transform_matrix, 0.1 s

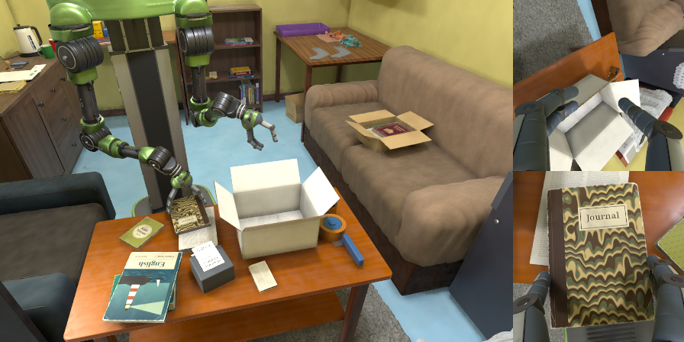R 380 20 44, 43 -5 -90, -4 -100 3, 126, tips 0 -78 144, 12 75 146, -12 78 144. L 435 377 299, 38 43 -82, 55 61 57, 57, tips 0 37 145, 12 -36 146, -12 -36 146. Base. Camera 1460 -109 956, -75 32 -58, 40 92 -2
right matrix: 0.904 -0.040 0.426 0.380 -0.023 -0.999 -0.046 0.020 0.427 0.032 -0.904 0.044; gripper: 0.126; thumb: 0.000 -0.078 0.144; index: 0.012 0.075 0.146; middle: -0.012 0.078 0.144
left matrix: -0.742 0.550 0.384 0.435 0.671 0.608 0.425 0.377 0.001 0.573 -0.820 0.299; gripper: 0.057; thumb: 0.000 0.037 0.145; index: 0.012 -0.036 0.146; middle: -0.012 -0.036 0.146
base: 0.000 0.000 0.000

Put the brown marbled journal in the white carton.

right matrix: 0.906 -0.040 0.421 0.379 -0.024 -0.999 -0.043 0.020 0.422 0.028 -0.906 0.043; gripper: 0.122; thumb: 0.000 -0.070 0.147; index: 0.012 0.070 0.147; middle: -0.012 0.067 0.148
left matrix: -0.739 0.553 0.385 0.434 0.674 0.606 0.423 0.375 0.001 0.572 -0.820 0.298
